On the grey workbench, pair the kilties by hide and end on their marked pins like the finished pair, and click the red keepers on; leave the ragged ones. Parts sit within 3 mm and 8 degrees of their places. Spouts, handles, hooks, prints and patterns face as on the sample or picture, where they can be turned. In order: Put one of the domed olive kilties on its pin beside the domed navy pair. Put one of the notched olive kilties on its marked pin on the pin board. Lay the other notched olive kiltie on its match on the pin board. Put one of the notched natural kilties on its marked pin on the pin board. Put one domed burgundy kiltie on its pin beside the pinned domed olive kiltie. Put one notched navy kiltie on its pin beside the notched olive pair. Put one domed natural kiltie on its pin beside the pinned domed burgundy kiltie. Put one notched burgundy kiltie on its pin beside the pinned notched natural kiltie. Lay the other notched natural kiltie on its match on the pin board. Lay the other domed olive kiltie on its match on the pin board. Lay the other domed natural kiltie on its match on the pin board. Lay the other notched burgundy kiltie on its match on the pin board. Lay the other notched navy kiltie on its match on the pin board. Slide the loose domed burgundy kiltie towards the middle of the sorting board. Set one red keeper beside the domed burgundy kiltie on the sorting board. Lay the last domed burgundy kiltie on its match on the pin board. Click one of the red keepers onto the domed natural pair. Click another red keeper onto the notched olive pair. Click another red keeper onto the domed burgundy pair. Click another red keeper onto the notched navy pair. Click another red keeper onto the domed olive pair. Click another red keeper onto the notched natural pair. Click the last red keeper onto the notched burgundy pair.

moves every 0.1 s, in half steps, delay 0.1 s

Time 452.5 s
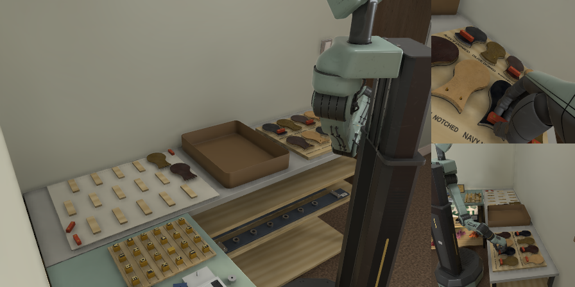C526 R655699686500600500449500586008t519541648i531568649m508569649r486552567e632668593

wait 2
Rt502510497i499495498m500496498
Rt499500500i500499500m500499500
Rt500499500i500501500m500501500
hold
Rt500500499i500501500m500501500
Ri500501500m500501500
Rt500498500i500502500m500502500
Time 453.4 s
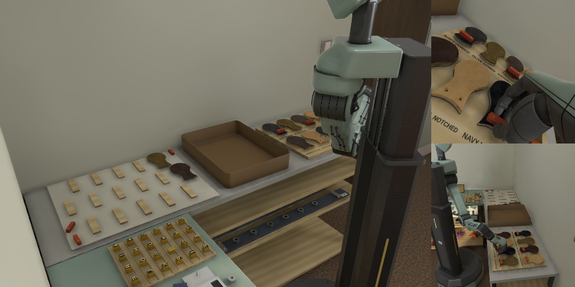C526 R655699686500600500449500586013t519539648i531570650m508571650r486552567e632668593

hold
R500498500t500497500i500503500m500503500
R500494500t500495500i500507500m500506500r500498505
R499486498i500507500m500506500r501497508
R499476498r501497508
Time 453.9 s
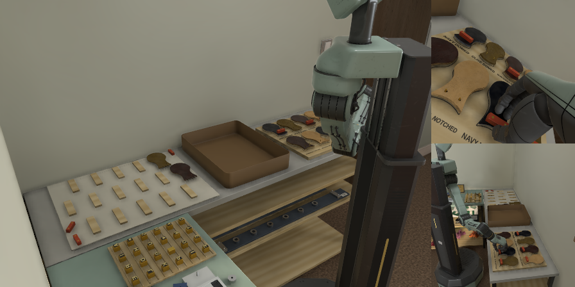C526 R655698686500600500449500586023t519534648i531576650m508577649r486550570e632668593

R497458500500504500500i500503500m500502500r500499506
R493436501500512500500t501495500i499505500m500505500r500500504
R477426504500520500500t501494500i499506500m500506500r500500503
R453426509500528500500
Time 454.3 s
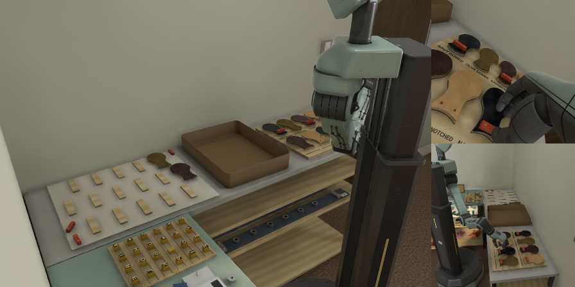C526 R653687687500600500455500589033t519530648i531582650m508582649r486549578e633666595

R428438515500532500500
R411454516500534500500
R404472517499534498500
R402482518499534498500
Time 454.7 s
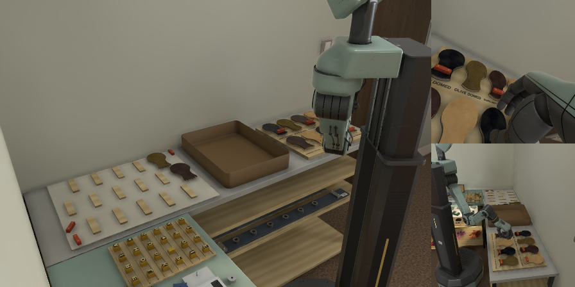C526 R637674690500600500479500598039t520527648i530585650m508585650r487548579e624668597

R399488518500534500500
R401494517500532500500
R399498518500532500500
R399498518500534500500
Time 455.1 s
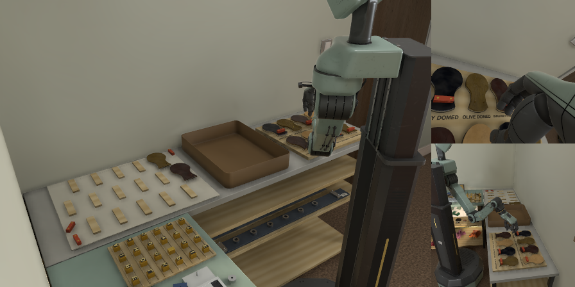C526 R617672693500600500502500600039t520527648i530585650m508585650r487548579e608671599

R399500518500534500500
R399500518500532500500
R399500518500532500500
R399500518500534500500
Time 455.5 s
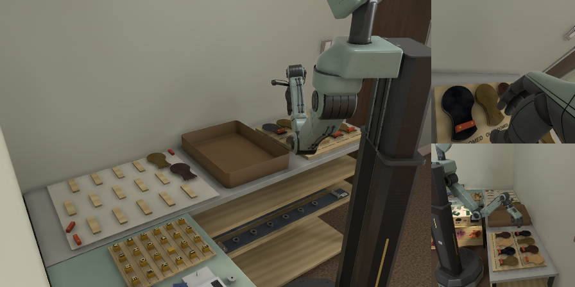C526 R592672697500600500531500595039t520527648i530585650m508585650r487548579e592671601

R399500518500534500500
R399498518500534500500
R401500517500532500500
R402500518500532500500
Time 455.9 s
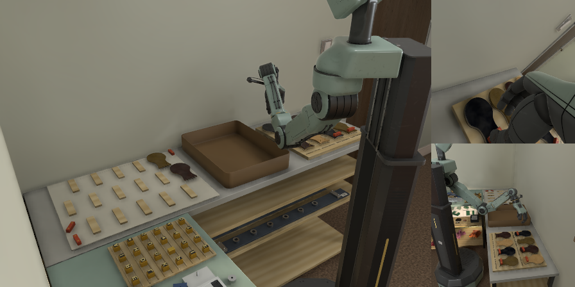C526 R569672701500600499555500583039t520527648i530585650m508585650r487548579e576665605

R414498516502528499500
R433498511503522500500
R458500507501514502500
R484498503
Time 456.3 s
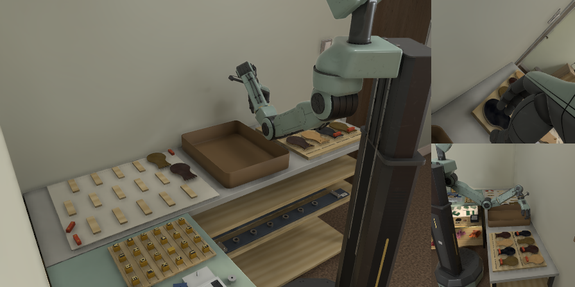C526 R552672704500600500570500571039t520527648i530585650m508585650r487548579e563655608

hold
hold
R500500500500500500500
hold
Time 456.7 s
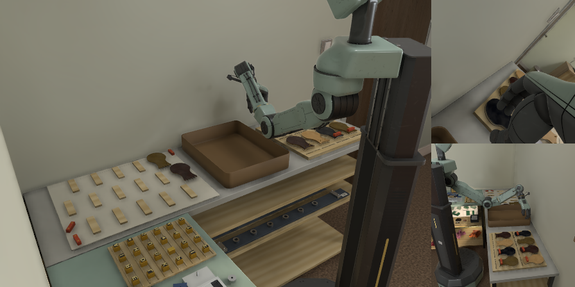C526 R551672704500600500571500570039t520527648i530585650m508585650r487548579e561654609

hold
B500500502
B500500509
B500500520
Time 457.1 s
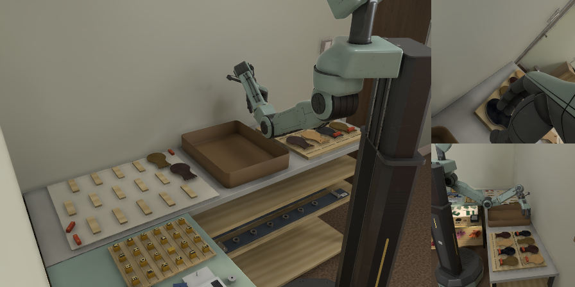C526 R550672704500600500571500570039t520527648i530585650m508585650r487548579e561654609

R497500497 B500500530
B500500538
B500500546
R497498500 B500500553
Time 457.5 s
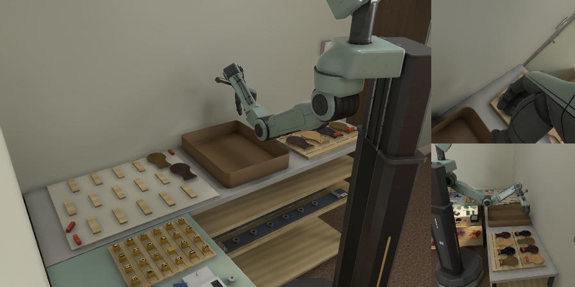C526 R536672698500600500565500576039t520527648i530585650m508585650r487548579e555654604

B500500557
R499500498 B500500560
B500500562
B500500562
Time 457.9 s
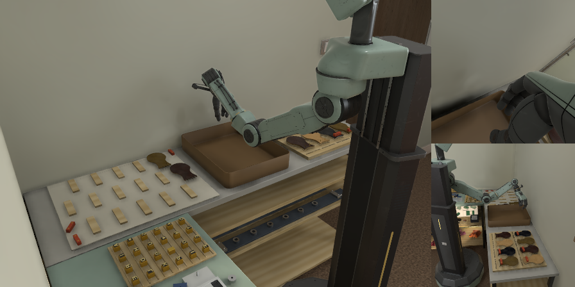C526 R507672682500600500551500586039t520527648i530585650m508585650r487548579e542654593

B500500560
B500500557
B500500552
B500500546
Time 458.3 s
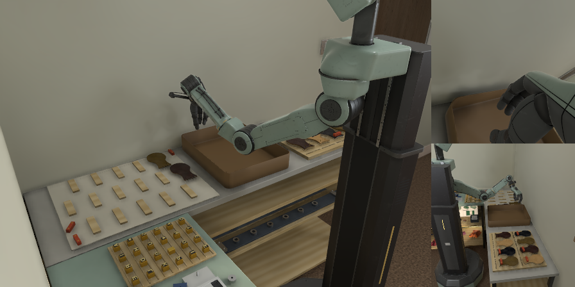C526 R481672659500600500534500594039t520527648i530585650m508585650r487548579e532654578

B500500539
B500500529
R501500502 B500500520
B500500510
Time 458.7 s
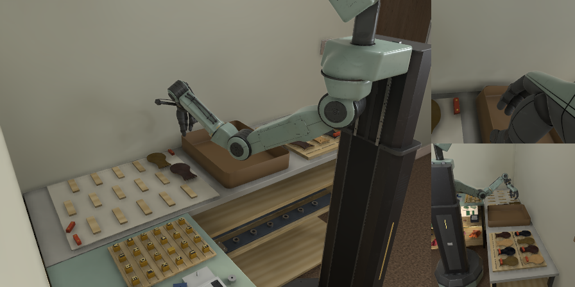C526 R466672642500600500522500598039t520527648i530585650m508585650r487548579e526654568

R503500503 B504500502
B514500499
B528500499
B539500500
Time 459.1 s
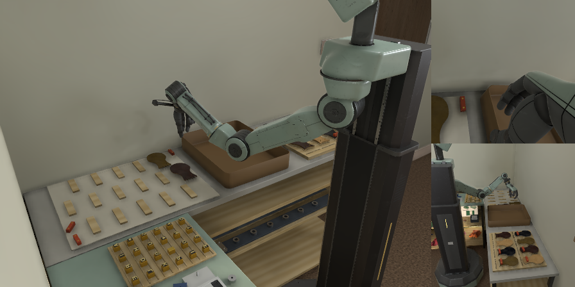C526 R462672638500600500520500598039t520527648i530585650m508585650r487548579e524654565

B546500500
B550500500
B549500500
B543500500
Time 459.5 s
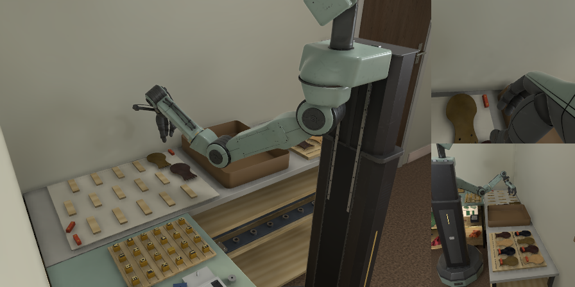C526 R443672627500600500520500598039t520527648i530585650m508585650r487548579e507654555

B534500500
B522500500
B509500499
B501500492
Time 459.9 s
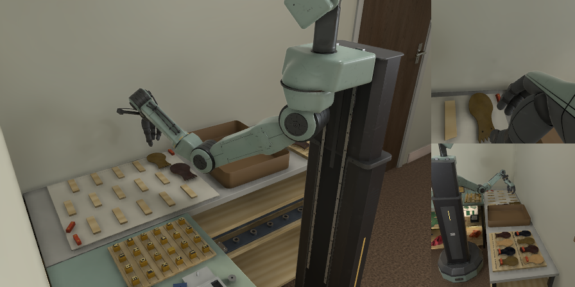C526 R431672619501600500520500598039t520527648i530585650m508585650r487548579e494654546

B499500477
R503498503 B500500462
B500500454
B500500453
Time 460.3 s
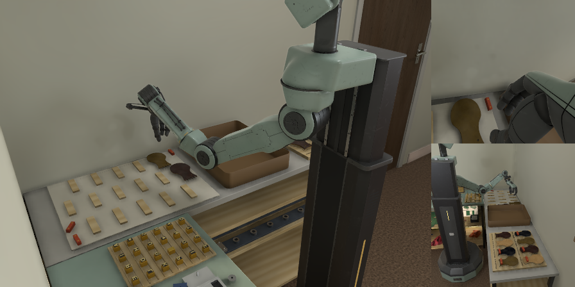C526 R440672629500600500526500596039t520527648i530585650m508585650r487548579e496654552

R503500500 B500500458
B500500469
B500500485
R496500495
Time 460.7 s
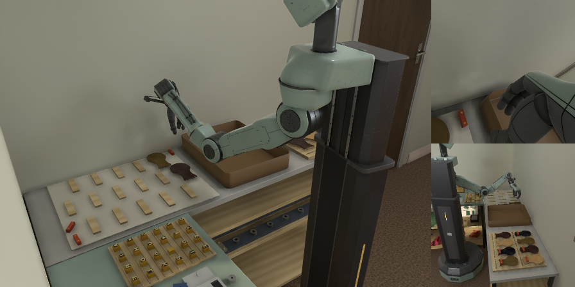C526 R457672647500600500539500592039t520527648i530585650m508585650r487548579e502654563

hold
hold
hold
R489500512
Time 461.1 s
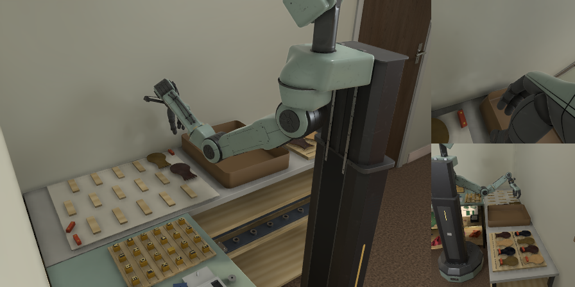C526 R456672647500600500539500592039t520527648i530585650m508585650r487548579e503654563

R473500524
R464498531
R461498534500498500500
R465498530
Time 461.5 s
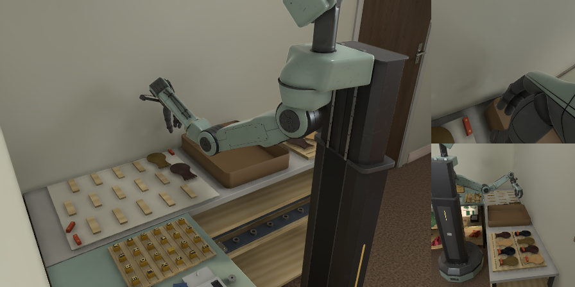C526 R450672652501600500539500592039t520527648i530585650m508585650r487548579e500647565

R473498524
R486500512
R496500501
R499500498
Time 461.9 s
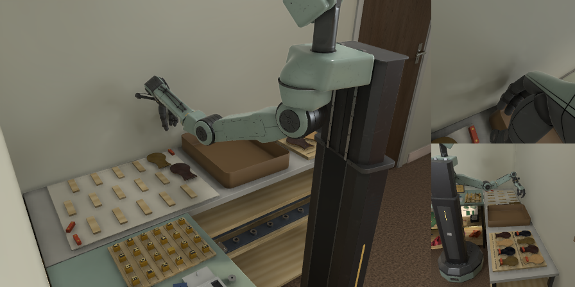C526 R446672656501600499538500592039t520527648i530585650m508585650r487548579e496638569

hold
R500504500
R503526500
R506552500
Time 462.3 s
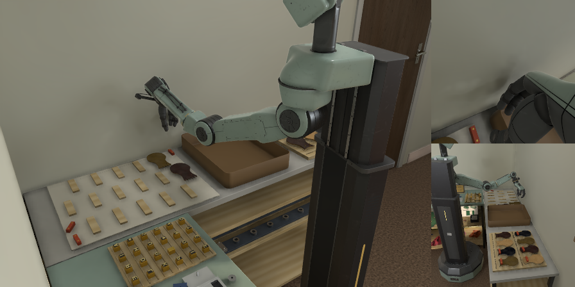C526 R445673656500600500538500592039t520527648i530585650m508585650r487548579e496639568

R506576500
R503592500501500502500
R503596500
R502588499
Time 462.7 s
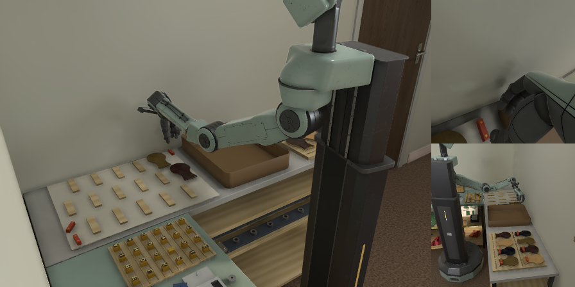C526 R446691657500600500538500592039t520527648i530585650m508585650r487548579e499645567

R500568500
R502550499
R502526499
R500506500m500501500
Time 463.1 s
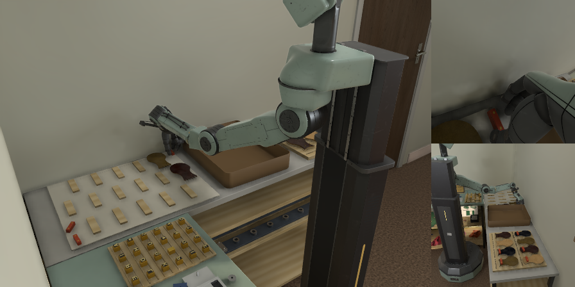C526 R446704656500600500538500592039t520527648i530585650m508585650r487548579e500647566

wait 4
R501500502
hold
hold
hold
R500500497t500502500i500498500m500497500
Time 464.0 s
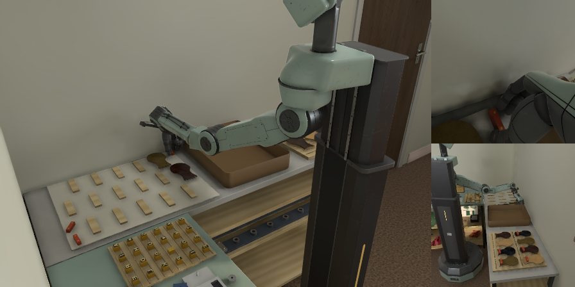C526 R446705657500600500538500592040t520527648i530585650m508586650r487548579e500647566

R500500497500498500500t500506500i500494500m500493500
R500500497t500509500i500491500m500491500
Rt500500501i500499500m499500500
Rt500503500i500499500m500499500r500500499
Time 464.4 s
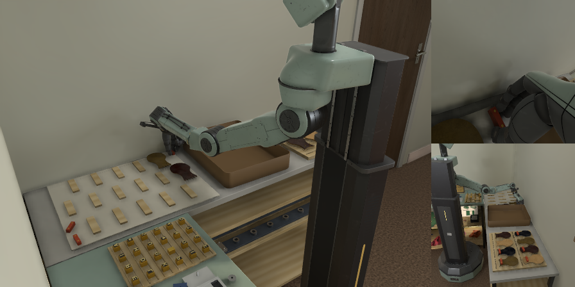C526 R446705656500600500537500593028t520532648i530579650m508579650r487548579e500648565

R497500500t500499500i500499500m500499500r500500501
R496498501t500504500i500496500m500495500r500500501
R494498502t500504500i500496500m500495500
R493500504t500504500i500496500m500496500
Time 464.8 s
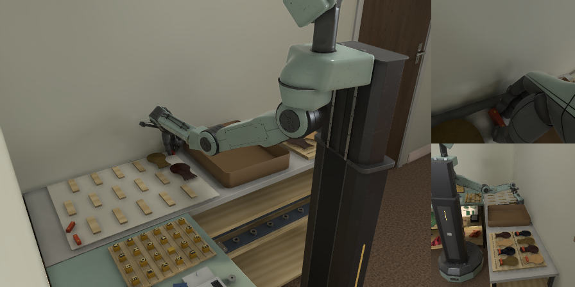C526 R446705657500600500537500593023t520535649i530577650m508577650r487548580e500648565

R494500502t500501500i500499500m500499500
R496500501t500505498i500498499m500498499r500500498
Rt500502500i500499500m500499500r500500499
Rt500502500m500499500
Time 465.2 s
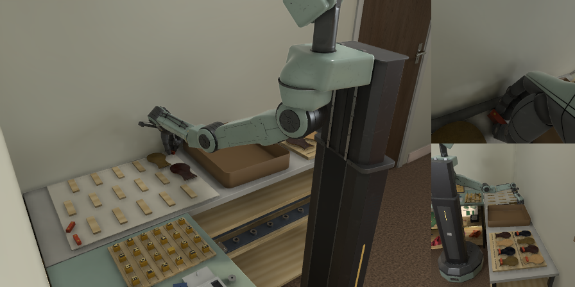C526 R445705657500600500537500593015t520539648i530574649m508574649r487548579e498645566

Rt500504499i500498499m500498499r500500498
Rt500499500i501500500m500499500r500500501
Rt499502501i500497501m500496501
Rt499497501i500503501
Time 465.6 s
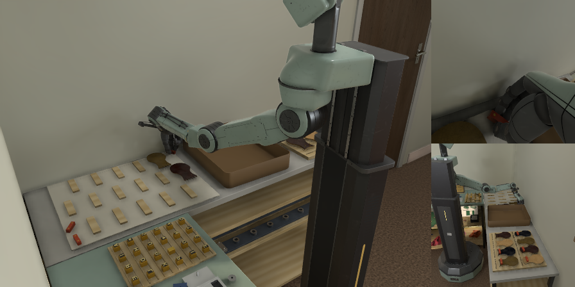C526 R445705657500600500537500593014t520540648i531573649m508572649r487548579e498645566

Rm500495500
Rt501505499i500497499m500499499
Rt502515496i499491498m500497498r500500497
Rt502522493i498488497m500494496r500500496
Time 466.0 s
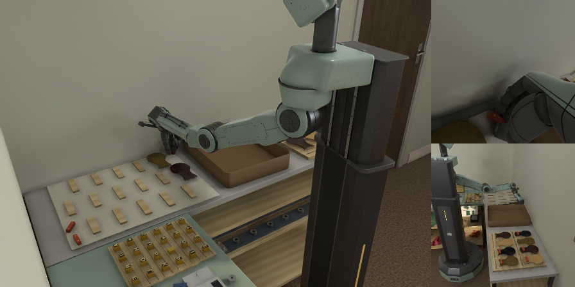C526 R445705657500600500537500593013t519539649i531574650m508569650r487548580e498645566

Rt502520493m499491496
Rt502520493i499490497m499490495r500500497
Rt502519493r500500497
Rr500500497
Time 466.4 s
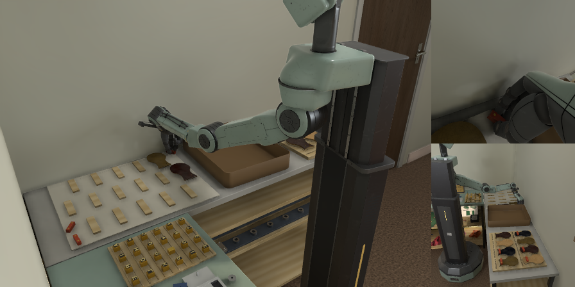C526 R445705657500600500537500593009t520543648i531571650m508570649r487549575e498645566

Rr500501497
Rr500501497
R500498500
R500494500r500501497
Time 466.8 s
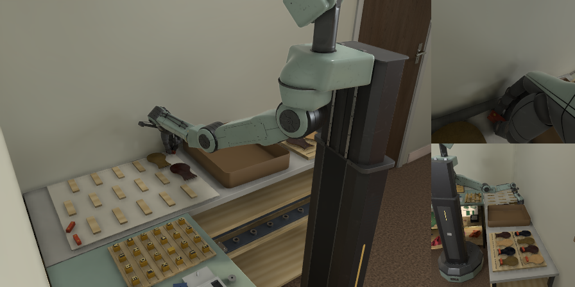C526 R445705657500600500537500593008t520543648i531571650m508570649r487549571e498645566

R500484500
R502460499500498500500
R504438499500496500500i498490496r500502498
R514424501500490500500
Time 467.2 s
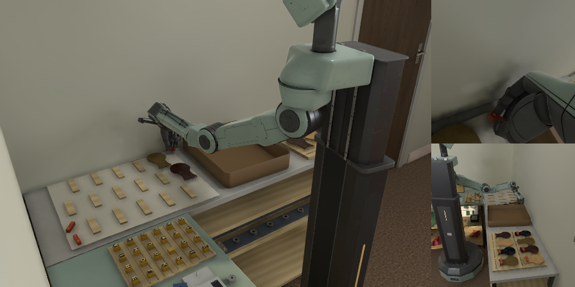C526 R445701657500600500537500593008t520543648i531571650m508570649r487550569e499646566

R523420502499486498500
R539426503499484498500
R558432506500482500500
R576444506500482500500
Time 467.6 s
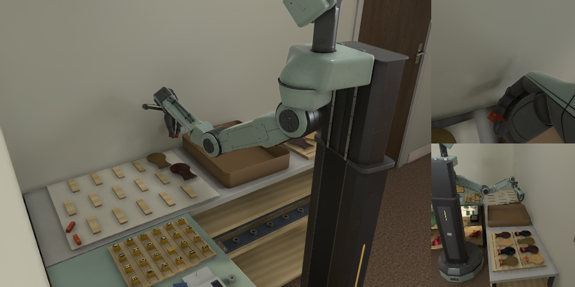C526 R451682658500600501526500597008t520543648i531570649m508569649r486552567e502650566

R589456508499482498500
R597470509499482498500
R602482507499480498500
R604490508499480498500
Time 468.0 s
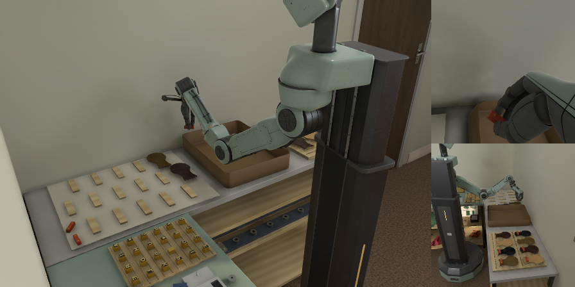C526 R471673659500600501512499599008t520543648i531570649m508569649r486552567e514659568

R604494508498482501500
R604498508498482501500
R604500508499480498500
R603500509499480498500
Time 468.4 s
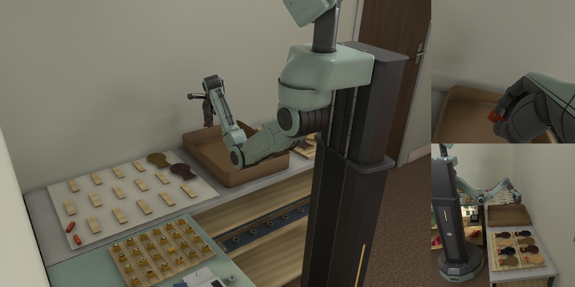C526 R492672661499600500498500600008t520543648i531570649m508569649r486552567e528667570

R603500509500482500500
R604500508500482500500
R603502506499482498500
R602500507499482498500
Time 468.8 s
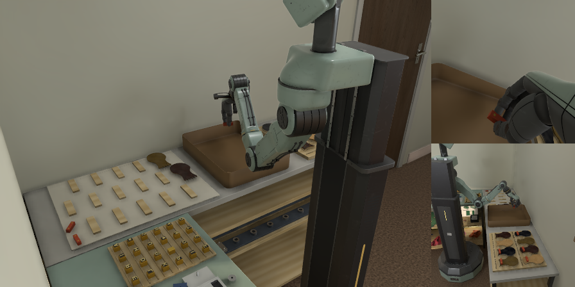C526 R515672663500600501483499599008t520543648i531570649m508569649r486552567e543671571

R600498509500482500500
R592500508498482501500
R573500505498486501500
R547498502500492500500
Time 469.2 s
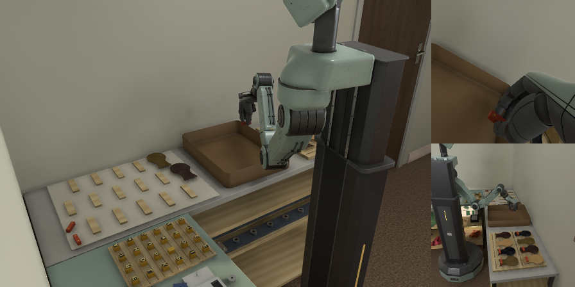C526 R537672665500600500469500595008t520543648i531570649m508569649r486552567e557671573

R520500501
R503500500
hold
hold
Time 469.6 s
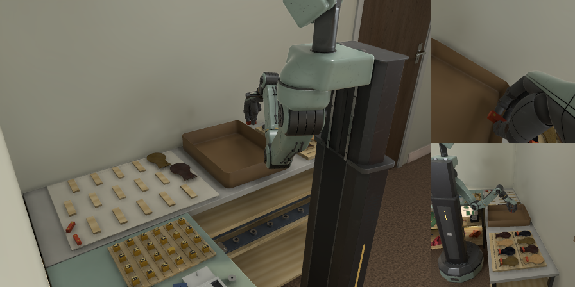C526 R543672666500600500466500594008t520543648i531570649m508569649r486552567e560671574

B500500503
B500500513
B500500528
R496500498 B500500541
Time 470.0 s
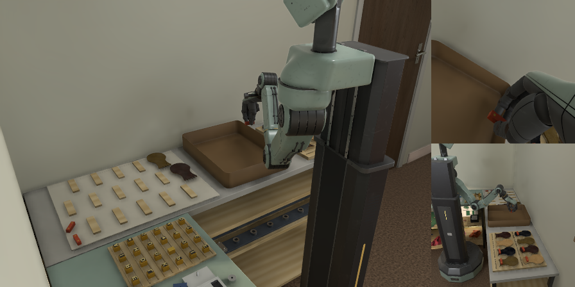C526 R539672665500600500463500593008t520543648i531570649m508569649r486552567e559671573

B500500548
B500500547
B500500541
B500500529
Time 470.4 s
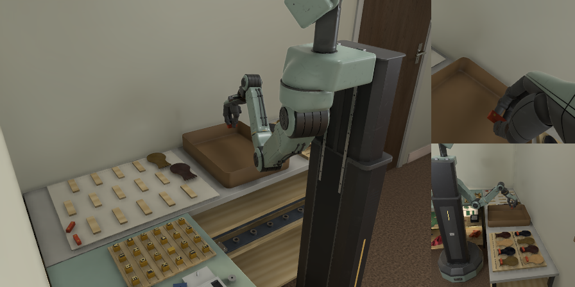C526 R517672657500600500451500587008t520543648i531570649m508569649r486552567e551671570

B500500514
R503500500 B497500502
B491500499
B484500499
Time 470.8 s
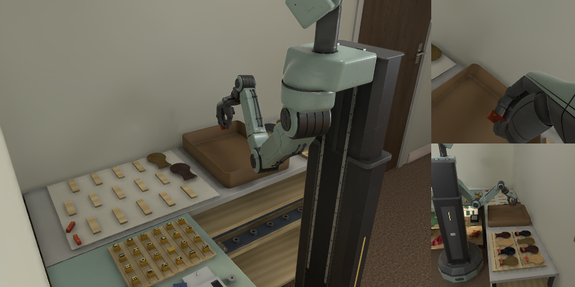C526 R512672654500600500447500585008t520543648i531570649m508569649r486552567e548671568

B476500499
B469500500
B463500500
B457500500
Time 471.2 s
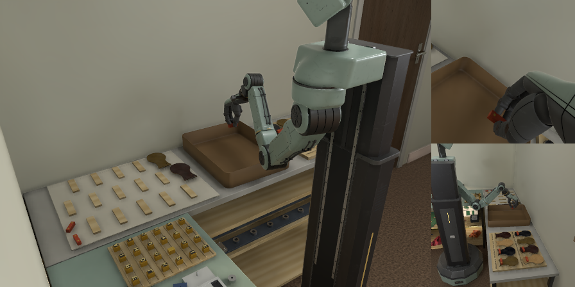C526 R522672661500600500447500585008t520543648i531570649m508569649r486552567e556671574

B452500500
B448500500
B444500500
B441500501
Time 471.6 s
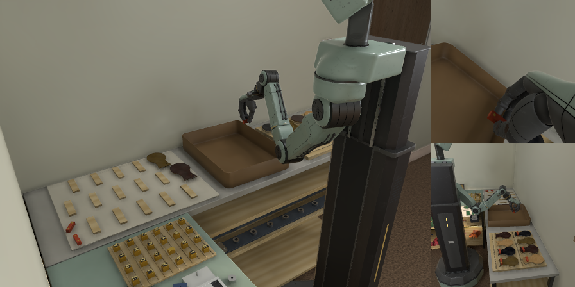C526 R541672673500600500447500585008t520543648i531570649m508569649r486552567e574671585

B439500501
B438500500
B439500500
B440500500
